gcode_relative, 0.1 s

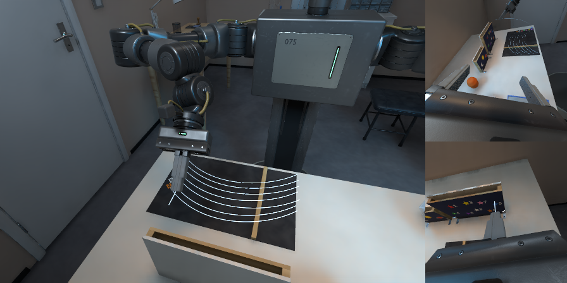R 659 -225 170, 79 10 -61, 13 -99 0, 0. L 541 363 231, 31 -86 -41, -90 -12 -42, 110. Base. Camera 921 -41 529, -73 -28 -62, -33 94 -4

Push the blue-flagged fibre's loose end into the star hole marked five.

T1 G91 G1 X5.4 Y2.8 Z-13.9 A0.2 B-0.6 C-0.7 S0.0
